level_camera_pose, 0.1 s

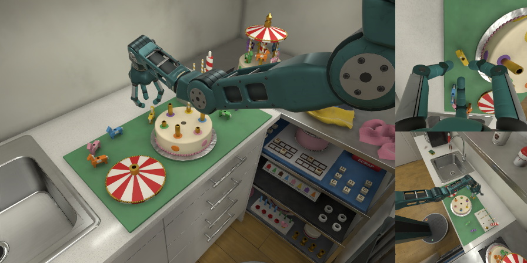R -169 548 787, 4 100 5, 39 3 -92, 36, tips 0 -26 152, 23 13 152, -23 13 152. Base. Camera 654, 2 66 75, 100 -2 0
R458637447504600505539503408036t500500500i500500500m500500500 B500500500

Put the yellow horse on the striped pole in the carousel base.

R458642447504600505539503408036
